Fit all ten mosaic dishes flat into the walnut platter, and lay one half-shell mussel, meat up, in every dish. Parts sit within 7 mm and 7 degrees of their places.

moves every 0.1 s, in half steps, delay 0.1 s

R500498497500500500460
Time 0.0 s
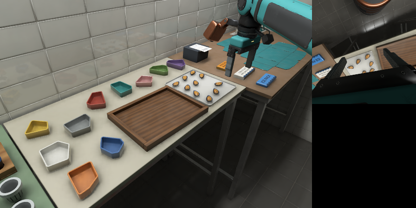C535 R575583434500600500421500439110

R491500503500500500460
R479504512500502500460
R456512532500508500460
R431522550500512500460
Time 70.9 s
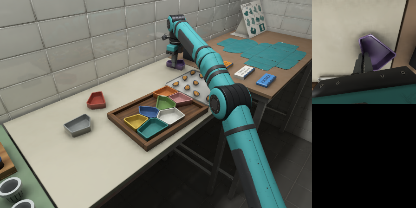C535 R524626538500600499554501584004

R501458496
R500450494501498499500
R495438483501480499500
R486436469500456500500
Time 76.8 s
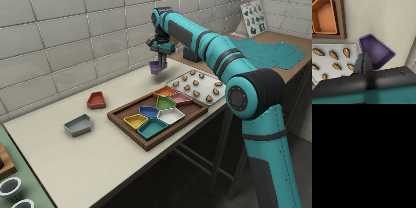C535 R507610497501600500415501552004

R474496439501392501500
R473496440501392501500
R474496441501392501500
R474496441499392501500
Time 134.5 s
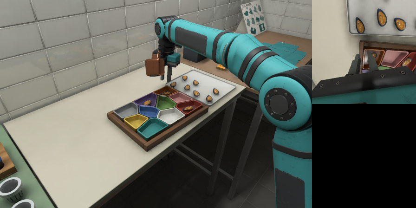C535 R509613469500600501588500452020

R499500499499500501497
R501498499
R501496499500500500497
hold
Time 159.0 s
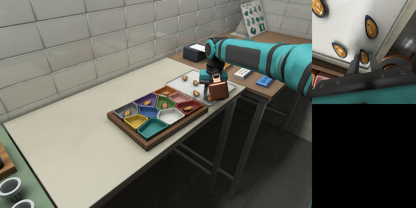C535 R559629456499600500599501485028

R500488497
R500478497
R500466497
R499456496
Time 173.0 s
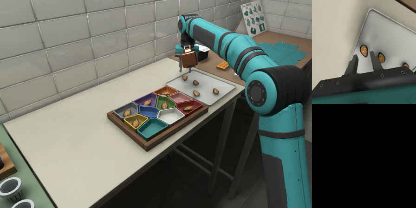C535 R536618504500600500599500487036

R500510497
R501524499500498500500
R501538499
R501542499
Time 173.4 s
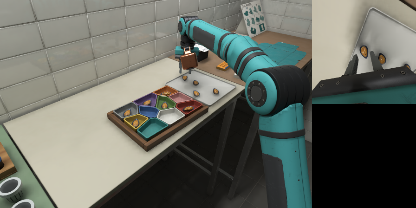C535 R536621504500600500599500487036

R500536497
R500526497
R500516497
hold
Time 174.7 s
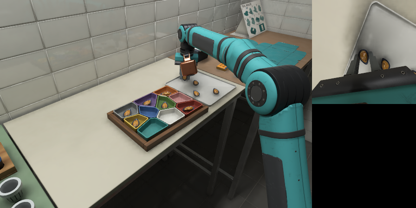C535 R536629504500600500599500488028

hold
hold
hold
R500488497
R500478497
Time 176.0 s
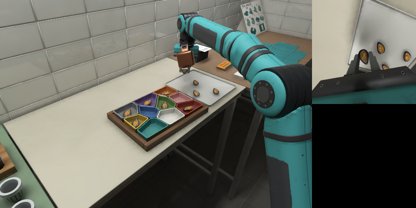C535 R534615494500600500597500474028

R466494364500556500500
R465498362500558500500
R465498362499560501500
R465496362499562501500
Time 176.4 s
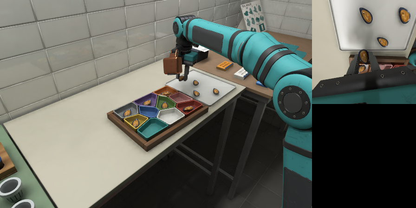C535 R528613471501600501583500444028

R466496364499562501500
R466496361500560500500
R466498361501556501500
R466498361501552501500
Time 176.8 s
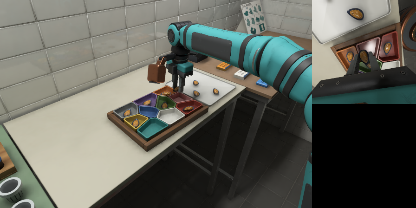C535 R522613446501600500557500417027

R467502368499546501500
R470508379499538501500
R476516409499526501500
R486520439499516501500
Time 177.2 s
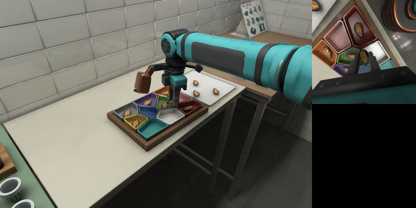C535 R516614423501600501530500405027

R494516470499508501500
hold
R501500496
hold
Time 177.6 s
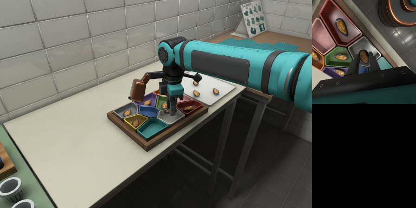C535 R514617415500600500523500403027

hold
hold
hold
R503498500
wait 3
R500510500500508500500
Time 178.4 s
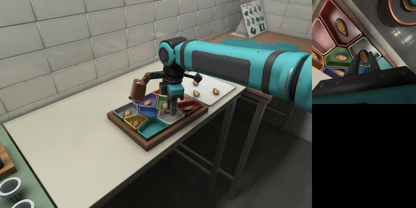C535 R514617416500600500523500403027

R500520500500514500500
R501532499500514500500
R501536499
R503532497500504500500
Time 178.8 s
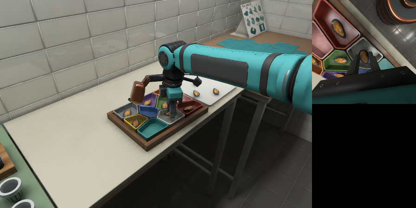C535 R514621416500600500516500401027

R501524499
R501512499
hold
hold
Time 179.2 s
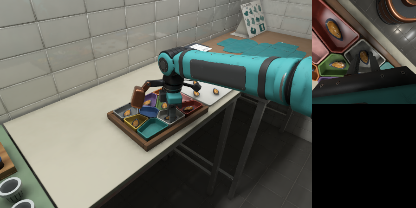C535 R514625416500600500515500401027

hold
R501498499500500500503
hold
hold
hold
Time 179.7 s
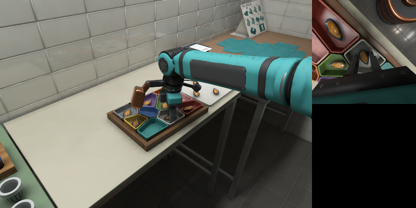C535 R514625416500600500515500401030

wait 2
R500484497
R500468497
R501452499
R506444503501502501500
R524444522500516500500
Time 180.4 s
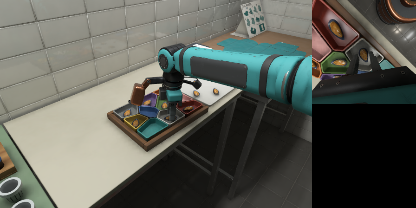C535 R514622415500600500515500401030

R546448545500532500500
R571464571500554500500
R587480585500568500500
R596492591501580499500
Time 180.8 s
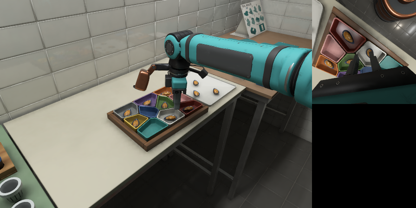C535 R521613422500600500498500400030

R596498591501586499505
R592500590501592499500
R590500588501594499500
R590498588501594499500
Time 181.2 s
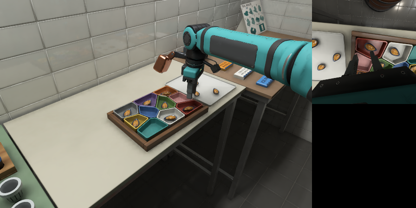C535 R537612439500600500450499414035

R592500587501592499500
R593498588501590499500
R593502591501586499500
R592510590501578499500
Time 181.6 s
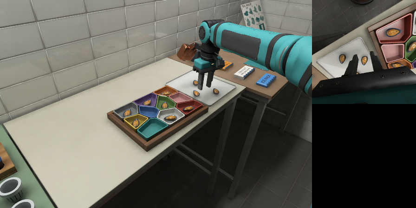C535 R553612455500600499411499455035

R586520584501568499500
R564530561501550499500
R539532538501532499500
R517526514501516499500
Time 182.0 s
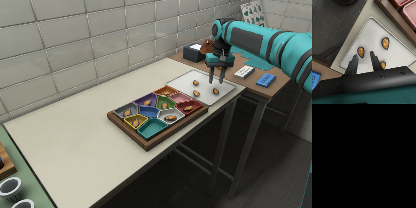C535 R566614468499600499400499493035

R504512504
hold
hold
hold
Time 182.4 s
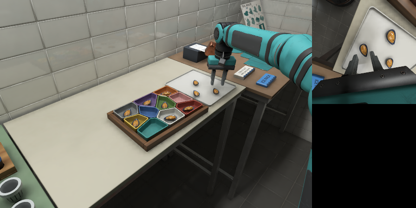C535 R570619472500600500400500503035

hold
hold
hold
R499496496
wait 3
R500510497
R500524497
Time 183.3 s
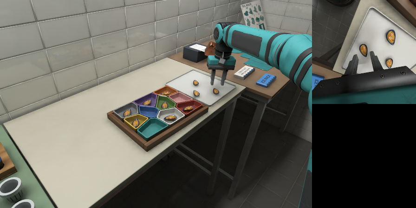C535 R569618472500600500400500503035

R500538497
R500542497
R500538497
R500528497
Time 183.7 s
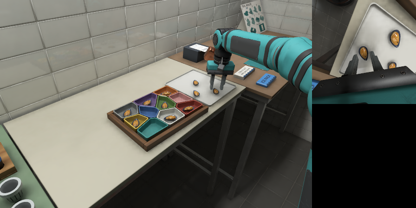C535 R570625472500600500400500503035

R500516497
R500508497
hold
hold
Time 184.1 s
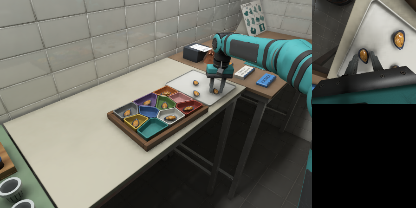C535 R570629472500600500400500503035

R499496499500500500497
hold
R499498499500500500497
R500498497
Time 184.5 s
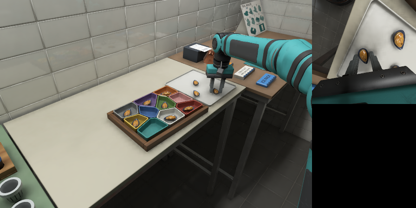C535 R569629472500600500400500503029

R500498497500500500497
hold
R500496497500500500497
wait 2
R500488497
R500478497
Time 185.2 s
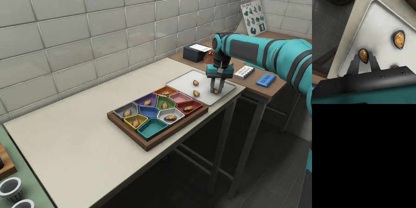C535 R570629472500600500400500503028

R500466497
R497458497500498500500
R486442491500486500500
R469432482500468500500
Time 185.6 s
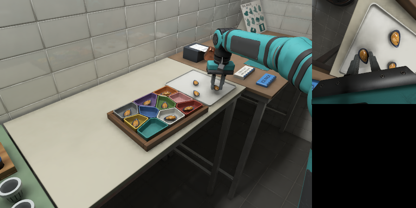C535 R569623472500600500400500502028

R439438462501444499500
R411456447501426499500
R395476437500412500500
R391490438499406501500
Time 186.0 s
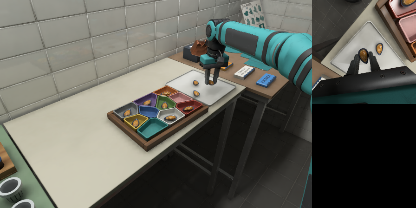C535 R558614465501600500405501468028

R391496438499402501500
R389498437499404501500
R390502434500410500500
R394508438500422500500
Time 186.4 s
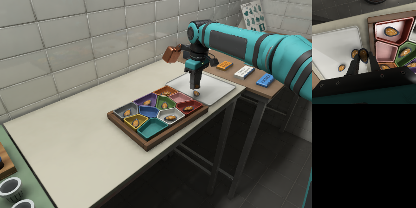C535 R541613456501600500434500425028

R416516450499442501500
R443522466499462501500
R472518482
hold
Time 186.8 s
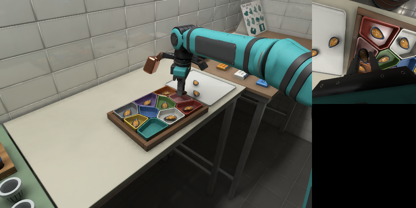C535 R525616447501600500470500405028

R497500497500498503500
hold
R501498499
R501498499
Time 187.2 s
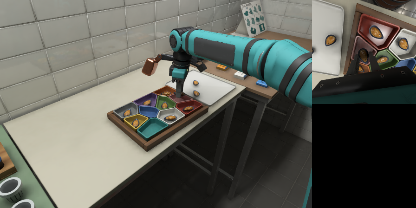C535 R524617446500600500471500404028

hold
hold
R501508499500502500500
R501520499
R501532499
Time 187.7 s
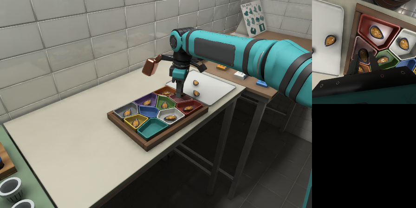C535 R524618446500600500471500404028

R503536497500502500500
R503532497
R501524499
hold
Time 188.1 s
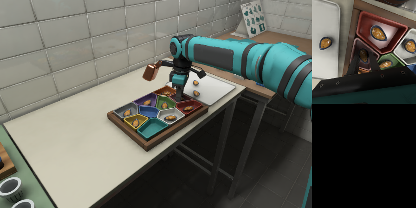C535 R525624446500600500470500405028

hold
R500500497
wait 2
R501498499500500500503
hold
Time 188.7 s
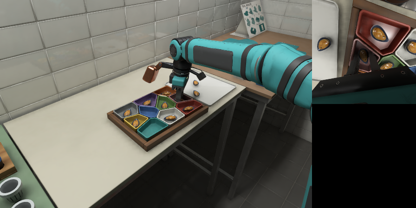C535 R525626446500600500470500405028

hold
hold
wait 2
R499482499
R500468497
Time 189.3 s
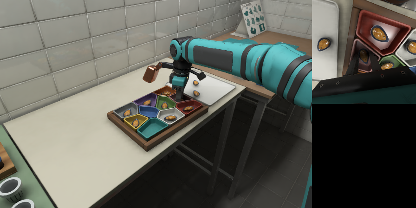C535 R525626446500600500470500405031

R500450497
R503442500501504499500
R517442514501522499500
R535450528500544500500
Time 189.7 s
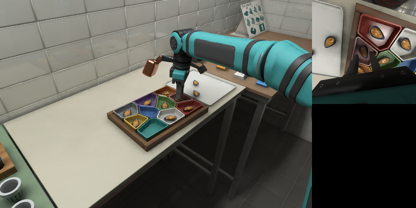C535 R525619446500600500469500405031

R553466543500570500500
R560480551500586500500
R563492554500594500500
R563500554500594500505
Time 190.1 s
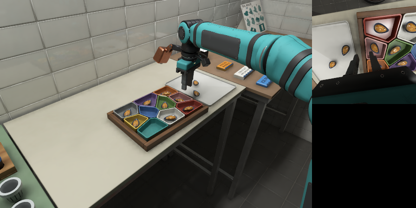C535 R533612454500600500432500427031

R561510549501590499500
R557522545501582499500
R540530533501562499500
R524530519501540499500
